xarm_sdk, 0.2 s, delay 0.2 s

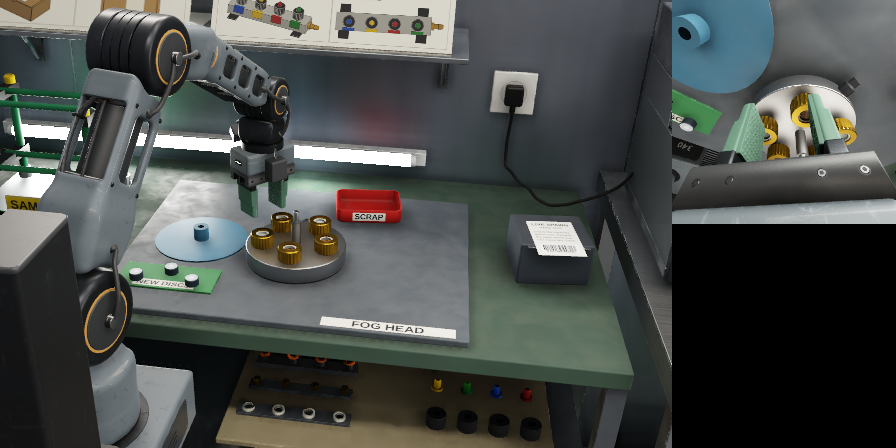R 529 -127 91, 0 0 -100, 75 -66 0, 47. Base. Camera -670 -404 698, 88 11 -47, 14 -99 3
arm.set_servo_cartesian([528.7, -127.0, 91.1, -179.9, -0.1, 48.4])
arm.set_gripper_position(427)
base.move(0.0, 0.0, 0.0)

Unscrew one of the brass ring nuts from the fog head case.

arm.set_servo_cartesian([530.9, -156.1, 90.8, -180.1, -0.2, 3.3])
